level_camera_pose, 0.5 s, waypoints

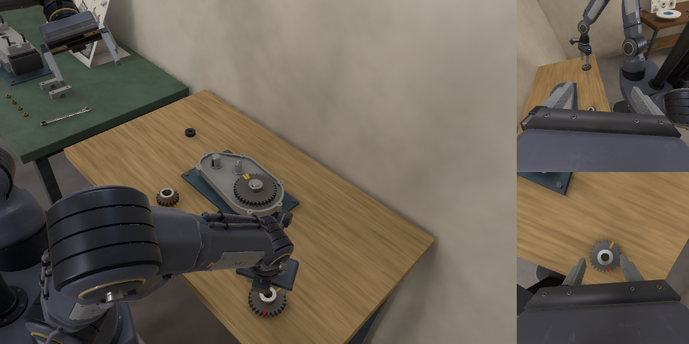R 66 737 463, 9 96 28, 95 0 -31, 64. L -332 443 780, 50 47 -72, -86 18 -48, 110. Base. Camera 814, 4 68 74, 100 -6 0
R517684366509596528595500469064 L417611445550547428414518452110 B500500500

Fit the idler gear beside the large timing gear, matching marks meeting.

R518696366509595528595500469052
